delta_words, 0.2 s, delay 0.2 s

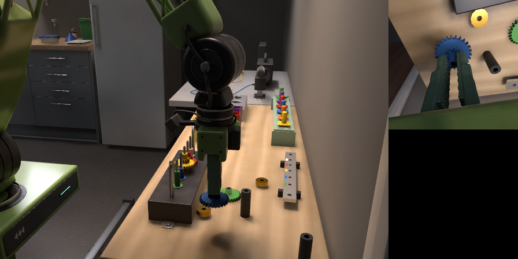R 36 341 612, 1 100 -1, 15 1 99, 12. Base. Camera 426, 0 33 94, 100 0 0

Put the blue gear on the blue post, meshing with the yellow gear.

R left 38 up 48 away 78 ccw 2 close 12 B500500500
